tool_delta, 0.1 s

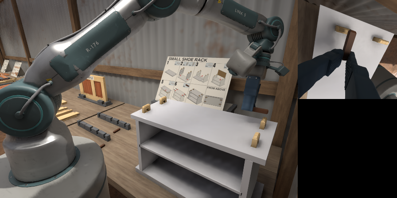R 317 229 529, -22 94 -25, -61 -33 -72, 11. Base. Camera 1361, -2 33 94, 100 5 0

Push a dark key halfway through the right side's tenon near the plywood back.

R500499503500500500489 B500500500
